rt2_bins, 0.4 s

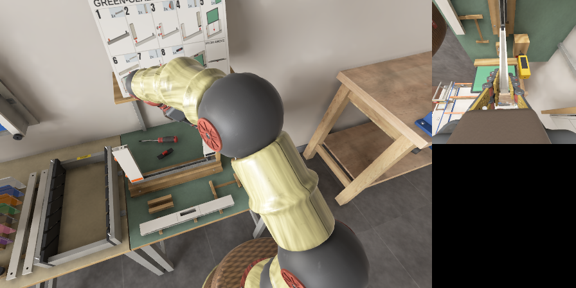R 580 26 292, -1 -64 -77, 100 0 -2, 18. Base. Head -19 52. Camera 48 169 867, 58 -20 -79, -32 -95 0

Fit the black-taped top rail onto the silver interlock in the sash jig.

0 128 128 106 128 128 128 252 128 128 128 128 128
